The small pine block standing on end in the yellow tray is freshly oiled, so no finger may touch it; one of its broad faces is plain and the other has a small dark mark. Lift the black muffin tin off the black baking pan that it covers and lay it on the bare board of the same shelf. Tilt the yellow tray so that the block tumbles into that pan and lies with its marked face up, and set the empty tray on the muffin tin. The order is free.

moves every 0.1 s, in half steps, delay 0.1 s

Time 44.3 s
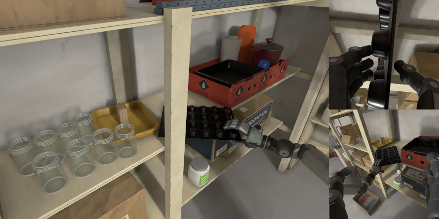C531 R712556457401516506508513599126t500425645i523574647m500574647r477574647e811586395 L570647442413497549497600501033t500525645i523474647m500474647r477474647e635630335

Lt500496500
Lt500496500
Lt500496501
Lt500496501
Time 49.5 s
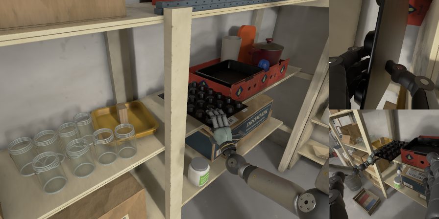C531 R711556457401516506508513599126t500425645i523574647m500574647r477574647e811586395 L551632446474468591491595531018t500509642i523474647m500474647r477474647e586610319

L506518506500498500500
L508530510498498500500
L508536510496498498500
L508536508494498498500
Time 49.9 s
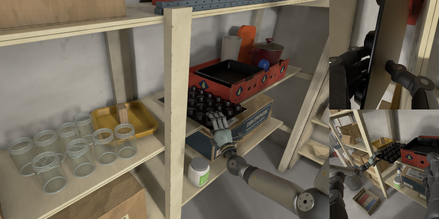C531 R711556457401516506508513599126t500425645i523574647m500574647r477574647e811586395 L552638448473471592492596528018t500509643i523474647m500474647r477474647e587612320

L506532506494498498500
L506528502494500498500
L504526500494500498500
L502516500496500498500
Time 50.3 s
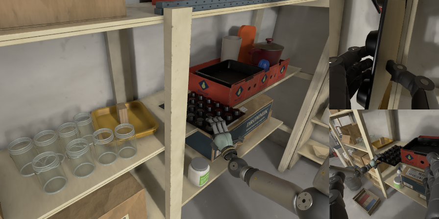C531 R711556457401516506508513599126t500425645i523574647m500574647r477574647e811586395 L554646449471479593494598520018t500510643i523475647m500475647r477475647e588613322

L502508500494500498500t500489496i500510497m500509497r500509497e488494502
Lt500499499i500499500m500499500r500499500
L500496498498500500500t500499499i500498500m500498500
L502494498498500500500t500499499r500498500
